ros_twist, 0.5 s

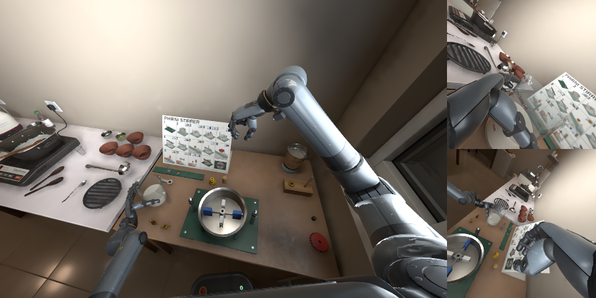R 529 -99 404, 0 0 -100, 43 90 0, 19, tips 17 29 124, 25 65 125, 6 65 125, -13 40 67. L 508 333 90, 78 -59 -18, -60 -80 0, 96, tips 17 30 114, 31 -122 113, 6 -123 115, -20 -123 111. Base. Head -4 46. Camera 131 -6 753, 69 -5 -72, -7 -100 0

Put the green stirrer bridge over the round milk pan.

right_twist: {linear: {x: 0.000, y: 0.000, z: 0.000}, angular: {x: 0.00, y: 0.00, z: 0.00}}
right_gripper: {position: 0.019}
right_thumb: {thumb_x: 0.000, thumb_y: 0.000, thumb_z: 0.000}
right_index: {index_x: 0.000, index_y: 0.000, index_z: 0.000}
right_middle: {middle_x: 0.000, middle_y: 0.000, middle_z: 0.000}
right_ring: {ring_x: 0.000, ring_y: 0.000, ring_z: 0.000}
left_twist: {linear: {x: 0.006, y: -0.004, z: -0.001}, angular: {x: 0.00, y: 0.00, z: 0.00}}
left_gripper: {position: 0.096}
left_thumb: {thumb_x: 0.000, thumb_y: -0.002, thumb_z: 0.001}
left_index: {index_x: 0.000, index_y: 0.004, index_z: 0.003}
left_middle: {middle_x: 0.000, middle_y: 0.002, middle_z: 0.003}
left_ring: {ring_x: 0.000, ring_y: 0.003, ring_z: 0.002}
cmd_vel: {linear: {x: 0.000, y: 0.000}, angular: {z: 0.000}}
head: {pan: 0.00, tilt: 0.00}
